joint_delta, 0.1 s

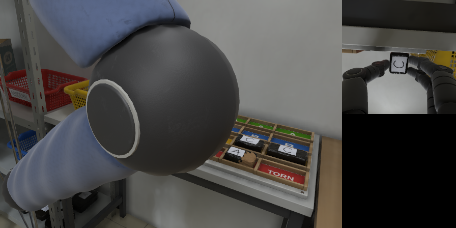R joints -5 51 -84 107 80 5 -57, 421 -281 42, 99 12 -2, -12 99 0, 40, tips 0 -32 176, 15 30 178, -15 30 178. Torso joints 890. Base. Camera -123 -772 398, 76 52 -39, 59 -81 5

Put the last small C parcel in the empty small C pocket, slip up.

R475536537559444481477485t500507499i500494499m500494499 B500500500
